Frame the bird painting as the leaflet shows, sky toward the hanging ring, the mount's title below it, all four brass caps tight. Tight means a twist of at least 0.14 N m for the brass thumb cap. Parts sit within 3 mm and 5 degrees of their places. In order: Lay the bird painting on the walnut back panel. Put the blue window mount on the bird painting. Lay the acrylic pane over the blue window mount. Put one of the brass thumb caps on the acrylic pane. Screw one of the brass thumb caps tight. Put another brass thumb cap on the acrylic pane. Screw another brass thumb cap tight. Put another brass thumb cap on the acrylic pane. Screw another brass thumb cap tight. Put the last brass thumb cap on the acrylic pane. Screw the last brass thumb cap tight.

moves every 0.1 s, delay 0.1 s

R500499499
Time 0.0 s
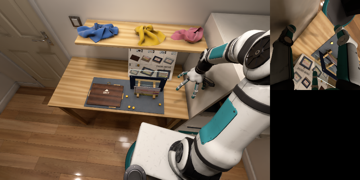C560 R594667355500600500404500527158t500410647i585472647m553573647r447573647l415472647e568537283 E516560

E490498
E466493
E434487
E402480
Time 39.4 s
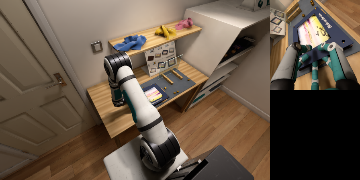C550 R512714397566560546451580466039t500473647i526491646m516522647r484522647l474492646e485578346 E468550

R502499498
R502499498
hold
R501500499
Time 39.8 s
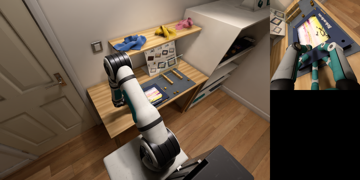C550 R512714397566560546451580466039t500473647i526491646m516522647r484522647l474492646e485578346 E468550

R499501498
R497502497
R494503495
R493503494
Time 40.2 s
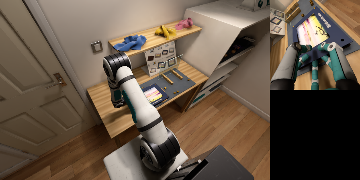C550 R511715395566560546451580466039t500473647i526491646m516522647r484522647l474492646e483579345 E468550

R494503495
R496502497
R498501498
hold
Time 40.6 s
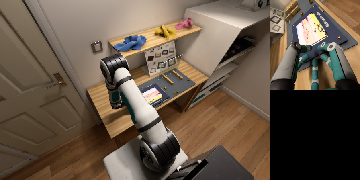C550 R508716394566560546451580466039t500473647i526491646m516522647r484522647l474492646e482580345 E468550

hold
hold
R503493502501500501500t500497500i503499500m502502500r498502500l497499500
R505486505503501502500t500496500
R512480515508504503500r498502500
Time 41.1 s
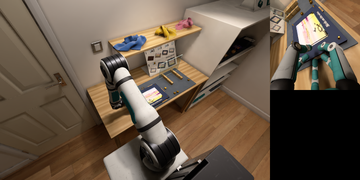C550 R509714395565560547450580467041t500472647i527491646m517523647r484523647l473492646e483578344 E468550

R519477527514506505500i502500500
R526480536519508508500
R530484541523510509500
R531490544525511509500
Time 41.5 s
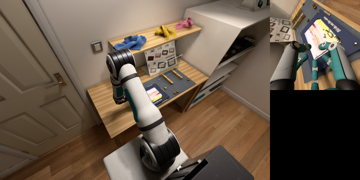C550 R518706408565554553440580491045t500469647i529491646m518524647r482524647l471491647e493575348 E468550

R531494545526511509500
R531496545527510510500
R531497545528511510500
R531498545528511510500
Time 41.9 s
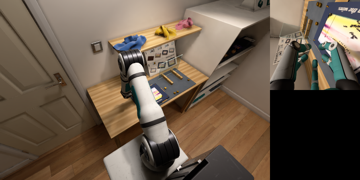C550 R531703428568541561431565532045t500469647i529491646m518524647r482524647l471491647e502583356 E468550

R531498545527511510500
R531498545527511510500
R531498545527511510500
R530498544526510510500
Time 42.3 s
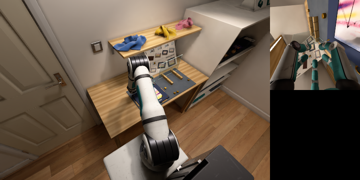C550 R543702446573528562432539562045t500469647i529491646m518524647r482524647l471491647e508593361 E468550

R527497540525509509500
R520498530519507507500
R512499519512505504500
R505498509506502502500
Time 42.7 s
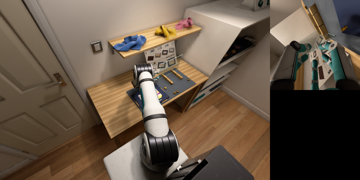C550 R555701463579517559439505579045t500469647i529491646m518524647r482524647l471491647e514608366 E468550

R501499501
hold
hold
hold
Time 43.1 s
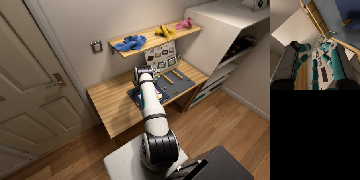C550 R556700466580515558441500581045t500469647i529491646m518524647r482524647l471491647e515611366 E468550

hold
hold
R499499499
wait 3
R508499504501503498500
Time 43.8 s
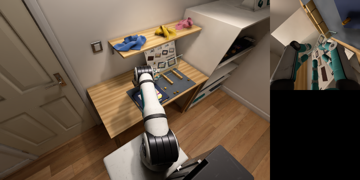C550 R556701466580515559441500581045t500469647i529491646m518524647r482524647l471491647e514611366 E468550

R517499510502505497500
R527500516502504497500
R534499521502503498500
R537499523
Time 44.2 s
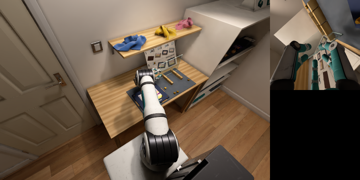C550 R565701471584511554446500584045t500469647i529491646m518524647r482524647l471491647e520622367 E468550

R535498521
R526498515
R515498509
R506499504
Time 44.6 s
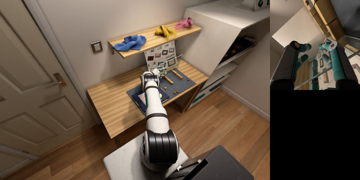C550 R578701480584511553447500585045t500469647i529491646m518524647r482524647l471491647e526631366 E468550

hold
R500498499
R500498499
Rt500503500i499500500m498498500r501498500l502500500
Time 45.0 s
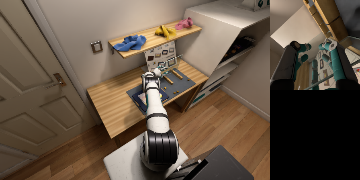C550 R579700481584510553446500584045t500469647i529491646m518524647r482524647l471491647e526631366 E468550

Rt500506500i496501500m496496500r503495500l505501500
Rm497496500
Rt500506500i496501500m497495500r504495500l505502500
Rt500506500i495501500m497495500r504495500l505502500
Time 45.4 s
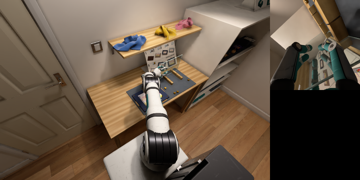C550 R579701481584510553446500584035t500475647i526492646m515521647r485520647l475492647e526632366 E468550

Rt500506500i496501500m497495500r504495500l505502500
Rt500506500i495502500m496495500r504495500l505501500
Rt500506500i495502500m496495500r504495500l505501500
Rt500506499i495502500m496495499r504495499l505502500
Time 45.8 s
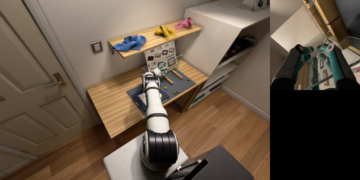C550 R579701481584510553446500584021t500482647i521493647m511515647r489515647l481494647e526632366 E468550

Rt500506499i495502500m496495499r504494499l505502500
Rt500505500i495502500m499499499r501499499l505502500
Rt500504500i495502499l506502499
Rt500505500i494502499l506502499
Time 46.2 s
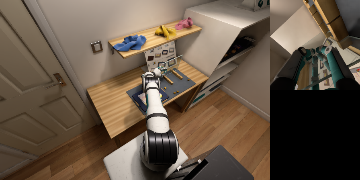C550 R579701481584510553446500584011t500489647i516495647m509513647r491512647l485495648e526632366 E468550

Rt500505500i495502500l507503499
Rt500505500i495501500l507502499
Ri494502500l509503501
Ri492502500l509502500
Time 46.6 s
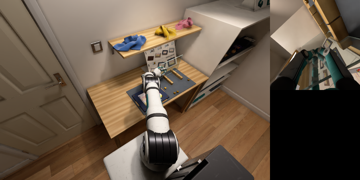C550 R579701481584510553446500584011t500493648i513497648m509514647r491513647l488497649e526632366 E468550

Ri491502500
Rt500509495i488503492m495492495r505491495l515504490
R499499500t500518489i478506482m489483488r512482487l526508481
Rt500525482i469509471m483475479r517475478l536510470
